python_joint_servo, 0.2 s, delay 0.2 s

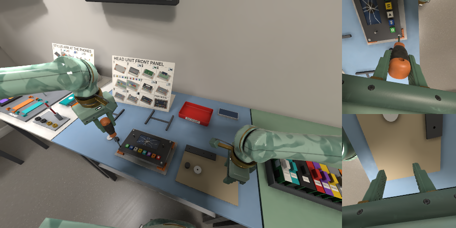R joints 79 51 -97 134 100 -101 41, 316 -185 96, -1 0 -100, 97 -25 -1, 52. L joints 106 62 -101 122 125 -104 146, 400 273 212, 0 0 -100, -81 59 0, 31. Torso joints 357. Base. Camera 139 8 574, 69 7 -72, 10 -100 0
right.servo_j([1.382, 0.886, -1.695, 2.338, 1.740, -1.755, 0.712])
right.gripper.move(0.052)
left.servo_j([1.845, 1.086, -1.756, 2.129, 2.180, -1.810, 2.541])
left.gripper.move(0.031)
torso.move(0.357)
base.move(0.000, 0.000, 0.000)

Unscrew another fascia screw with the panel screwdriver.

left.servo_j([1.785, 1.095, -1.664, 2.127, 2.212, -1.871, 1.962])
left.gripper.move(0.000)
